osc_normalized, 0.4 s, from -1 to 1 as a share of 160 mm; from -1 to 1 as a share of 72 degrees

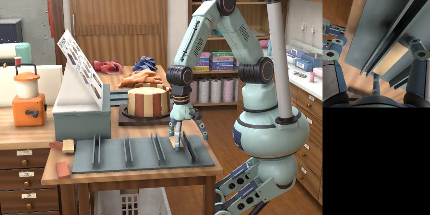R 300 312 26, -9 -1 -100, 99 10 -9, 142, tips 0 -80 146, 69 40 146, -69 40 146. Base. Camera 448 1831 633, -4 -95 -30, -100 4 0

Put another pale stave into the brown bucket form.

[0.000, 0.000, 0.007, 0.000, 0.000, 0.000, -0.63, 0.000, 0.082, 0.000, -0.078, -0.044, 0.001, 0.077, -0.043, 0.001, 0.000, 0.000, 0.000]
